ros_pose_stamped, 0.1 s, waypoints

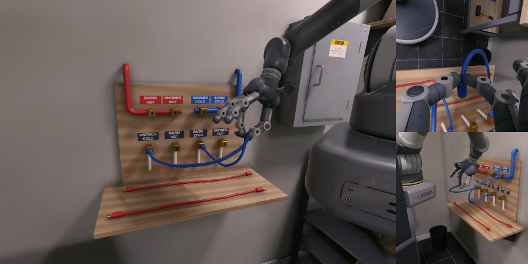R 376 -89 291, 7 52 -85, 43 76 50, 3, tips 0 -14 175, 30 94 177, 0 12 177, -30 93 177. Camera 110 442 435, 63 -73 -25, -75 -66 3
pose: {position: {x: 0.3763, y: -0.0889, z: 0.2908}, orientation: {x: -0.220, y: -0.937, z: -0.272, w: 0.027}}
gripper: {position: 0.0035}
thumb: {thumb_x: 0.0000, thumb_y: -0.0144, thumb_z: 0.1752}
index: {index_x: 0.0303, index_y: 0.0940, index_z: 0.1766}
middle: {middle_x: 0.0000, middle_y: 0.0124, middle_z: 0.1771}
ring: {ring_x: -0.0303, ring_y: 0.0934, ring_z: 0.1768}

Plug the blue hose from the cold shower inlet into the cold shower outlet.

pose: {position: {x: 0.4596, y: -0.1146, z: 0.3107}, orientation: {x: -0.253, y: -0.939, z: -0.232, w: 0.015}}
gripper: {position: 0.0000}
thumb: {thumb_x: 0.0000, thumb_y: 0.0153, thumb_z: 0.1592}
index: {index_x: 0.0303, index_y: 0.0928, index_z: 0.1773}
middle: {middle_x: 0.0000, middle_y: -0.0307, middle_z: 0.1492}
ring: {ring_x: -0.0303, ring_y: 0.0938, ring_z: 0.1767}
